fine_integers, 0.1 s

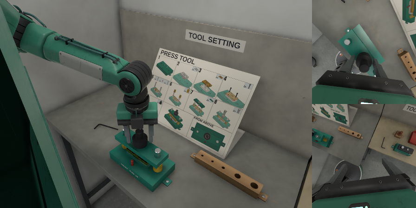R 453 -154 300, 29 31 -91, 73 -69 0, 110. L 368 312 118, 3 1 -100, 84 -55 2, 57. Base. Camera 150 -91 555, 47 68 -56, 82 -57 0
45273,-15375,29955,-26739,-11545,-5933,11000,36842,31166,11772,27589,14903,406,5662,0,0,0

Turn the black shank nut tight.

45257,-15363,29967,-26731,-11538,-5935,11000,36744,31184,11787,23243,21024,353,5662,-4,7,3
